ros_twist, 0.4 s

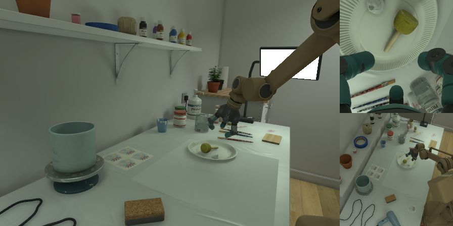R 704 254 120, 22 29 -93, 70 61 36, 62, tips 0 -42 116, 36 21 116, -36 21 116. Camera -225 410 410, 97 8 -24, 10 -99 4

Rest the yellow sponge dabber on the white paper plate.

finished: true
